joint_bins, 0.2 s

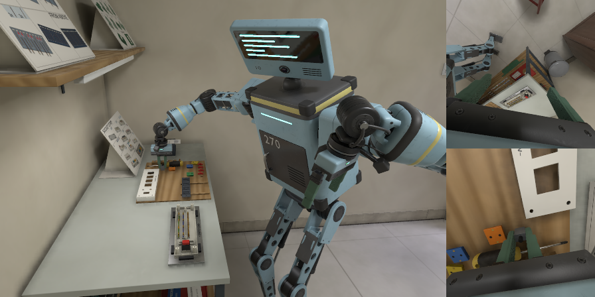R joints 70 84 -79 77 -87 61 -75, 358 -650 33, 0 0 -100, 91 -41 0, 20. L joints 10 94 34 119 116 -99 -44, 341 401 363, 5 -25 -97, 98 18 0, 110. Torso joints 463. Base. Camera 881 819 715, -49 -79 -35, -85 52 2

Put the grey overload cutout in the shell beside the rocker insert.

128 128 128 128 128 128 128 0 128 128 128 128 128 128 128 255 128 128 128 128
